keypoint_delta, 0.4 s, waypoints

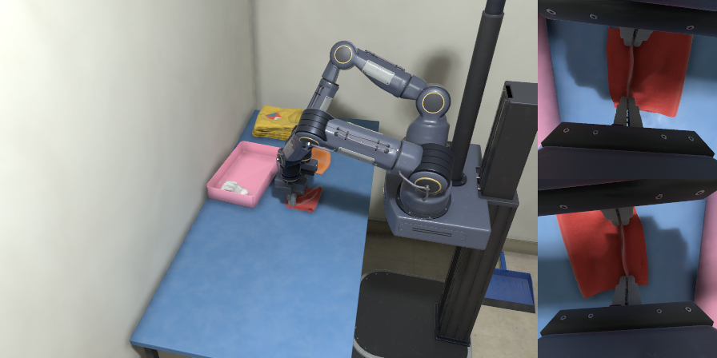R 89 1143 1462, -4 100 -7, -93 -1 38, 2. L 51 1144 1365, 4 100 7, 93 0 -37, 2. Base. Camera 1159, -2 60 80, 100 3 0

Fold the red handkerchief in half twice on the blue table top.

R499479499499500503507501500 L500481499497501502505501499 B500500500
